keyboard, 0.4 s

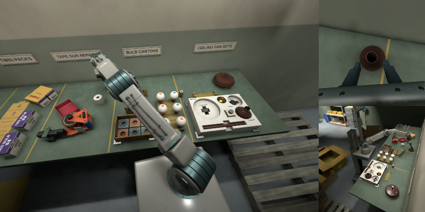R -375 572 706, -17 90 40, 92 0 39, 50. Base. Camera 669, 0 79 62, 100 0 0

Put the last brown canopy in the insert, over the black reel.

> a5 f22 w14 x7
